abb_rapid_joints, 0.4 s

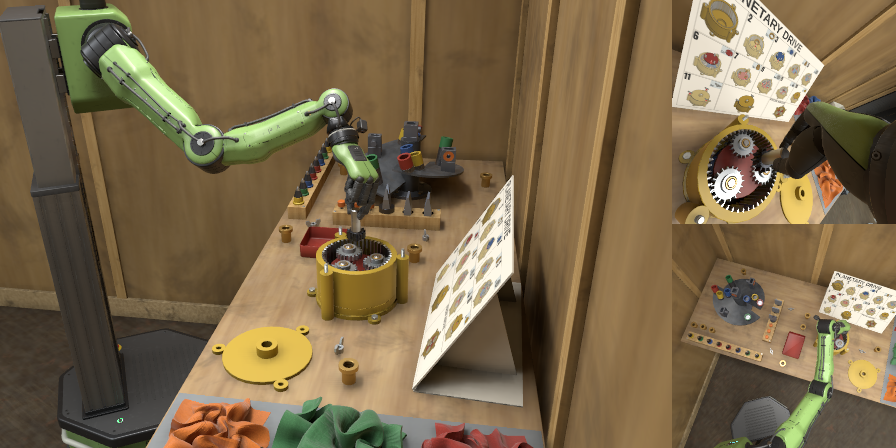R joints 36 45 71 -98 44, 498 -602 213, -22 -7 -97, 30 -96 0, 7, tips 15 31 124, 15 60 125, 7 45 63, -10 44 55. Torso joints 739. Base. Camera 51 -1755 782, 30 85 -44, 94 -34 -2
MoveAbsJ [35.8,44.8,71.1,-97.9,44.2], vmax, fine, tool0;
g_MoveTo 6.7;
Set_thumb [15.1,31.1,124.2];
Set_index [15.5,60.5,125.3];
Set_middle [6.9,45.1,62.9];
Set_ring [-10.4,43.5,55.4];
Set_torso [739.4];
Set_base [0.0,0.0,0.0];

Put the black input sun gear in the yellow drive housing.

MoveAbsJ [34.8,44.2,70.1,-96.1,45.2], vmax, fine, tool0;
g_MoveTo 0.0;
Set_thumb [16.2,47.6,118.9];
Set_index [18.0,45.1,119.6];
Set_ring [-10.4,43.6,55.4];
